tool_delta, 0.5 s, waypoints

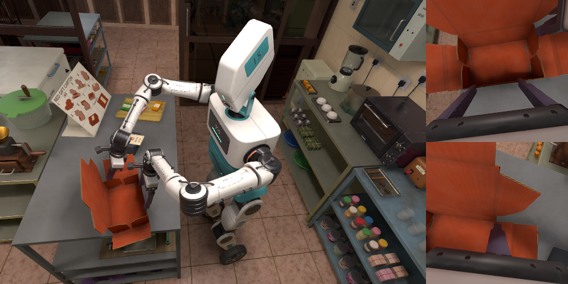R -410 982 678, -35 93 -14, -36 0 93, 0. L -231 988 595, -25 96 -10, -37 0 93, 119. Base. Camera 1073, 7 71 70, 100 -9 0

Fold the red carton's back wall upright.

R461498498501464499501 L495497516500497500501 B500500500
